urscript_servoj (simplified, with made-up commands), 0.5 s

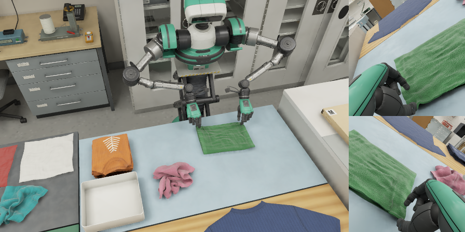R joints 67 54 -97 131 14 -71 95, 402 -87 843, 10 12 -99, 100 1 10, 16, tips 15 25 124, 15 68 125, 7 43 74, -10 40 66, -22 39 60. L joints 92 64 -122 131 16 -56 100, 424 165 842, 10 -11 -99, -99 -1 -10, 15, tips 15 -26 124, 15 -68 125, 6 -43 75, -10 -40 66, -21 -39 59. Torso joints 273. Base. Camera 1510 -416 2077, -69 12 -71, 17 98 -1
right: servoj([1.1694, 0.9387, -1.6862, 2.2933, 0.2391, -1.2382, 1.6541])
right: rq_move(214)
right: set_thumb([0.015, 0.025, 0.124])
right: set_index([0.015, 0.068, 0.125])
right: set_middle([0.007, 0.043, 0.074])
right: set_ring([-0.010, 0.040, 0.066])
right: set_little([-0.022, 0.039, 0.060])
left: servoj([1.6095, 1.1139, -2.1209, 2.2811, 0.2836, -0.9850, 1.7463])
left: rq_move(215)
left: set_thumb([0.015, -0.026, 0.124])
left: set_index([0.015, -0.068, 0.125])
left: set_middle([0.006, -0.043, 0.075])
left: set_ring([-0.010, -0.040, 0.066])
left: set_little([-0.021, -0.039, 0.059])
set_torso([0.273])
set_base([0.000, 0.000, 0.0000])

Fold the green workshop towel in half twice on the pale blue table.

right: servoj([1.2999, 0.9592, -1.6329, 2.2587, 0.5268, -1.0895, 1.3497])
right: rq_move(210)
right: set_thumb([0.015, 0.024, 0.124])
right: set_index([0.015, 0.069, 0.125])
right: set_little([-0.021, 0.039, 0.059])
left: servoj([1.7558, 1.2024, -2.1340, 2.2877, 0.5658, -0.8040, 1.3638])
left: rq_move(211)
left: set_thumb([0.015, -0.025, 0.124])
set_base([0.000, 0.000, -0.0001])
